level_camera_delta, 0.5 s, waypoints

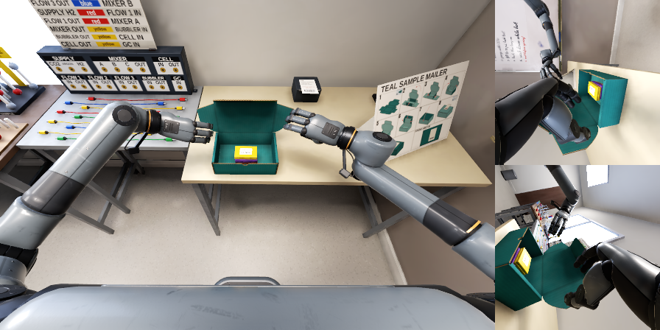R 155 439 445, -41 58 71, -80 -60 2, 54, tips 16 11 123, 27 82 125, 6 82 125, -16 82 121. L -163 466 451, 29 69 66, -93 5 36, 54, tips 16 -12 124, 27 -82 125, 6 -82 125, -16 -82 121. Base. Head 0 55. Camera 1483, 0 82 57, 100 0 0

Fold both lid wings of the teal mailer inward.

R508500514523476475505t500497500i500503500m500501500r500502500 L490486512513511496506t500503500i500497500m500497500r500497500 B500500500 E503499
